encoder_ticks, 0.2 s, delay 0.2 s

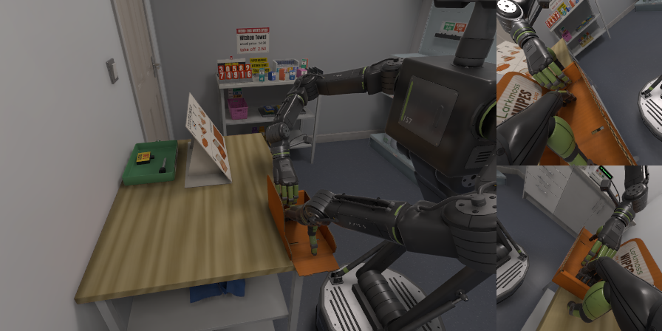R joints 71 45 -95 98 104 -46 -51, 421 -102 847, -1 2 -100, -2 100 2, 42, tips 15 18 124, 21 76 126, 4 75 125, -13 76 121, -27 78 109. L joints 80 36 -112 98 101 -31 -36, 420 54 827, 1 -1 -100, -8 100 -1, 96, tips 16 23 117, 20 -115 118, 3 -120 116, -13 -117 115, -28 -114 95. Torso joints 447. Base. Camera 665 614 1433, -12 -84 -52, -99 16 -2
2857,2559,971,3160,3228,1524,1470,42,15,18,124,21,76,126,4,75,125,-13,76,121,-27,78,109,2961,2462,778,3162,3192,1700,1636,96,16,23,117,20,-115,118,3,-120,116,-13,-117,115,-28,-114,95,447,0,0,2048

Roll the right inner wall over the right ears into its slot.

2866,2547,944,3149,3225,1535,1477,42,15,18,125,21,76,126,4,75,126,-13,76,122,-27,78,109,2944,2460,778,3148,3202,1698,1614,96,15,19,119,21,-114,119,4,-119,119,-13,-117,116,-28,-113,95,447,0,0,2048
